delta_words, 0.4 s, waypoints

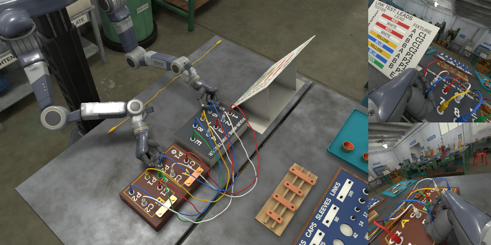R -92 981 586, 73 53 -43, -46 -9 -88, 0, tips 20 36 106, 19 57 107, 7 45 63, -10 43 55, -22 42 50. L 108 957 833, 7 50 -86, -100 3 -6, 0, tips 19 -36 106, 19 -57 107, 6 -45 63, -10 -43 55, -22 -42 50. Base. Camera 1058, 0 78 62, 100 1 0

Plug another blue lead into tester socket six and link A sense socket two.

R left 1 down 3 away 1 tipaway 0 close 1t499517490i504483488m500500500r500500500l501499501 L left 1 down 3 away 1 tipaway 0 open 1t501483491i504518486m500500500r500500500l501501500 B500500500
